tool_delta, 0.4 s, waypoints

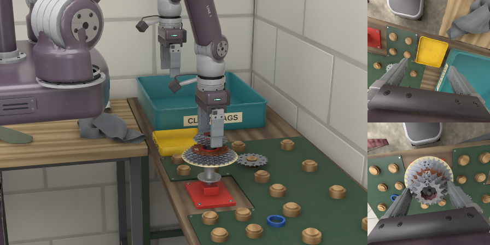R 65 512 1368, 0 100 0, -29 0 96, 84. L -39 422 1681, 0 100 0, -28 0 96, 94. Base. Camera 670, 0 33 94, 100 0 0

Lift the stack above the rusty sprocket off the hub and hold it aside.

R500500495500500499488 L500500500500500500500 B501501500
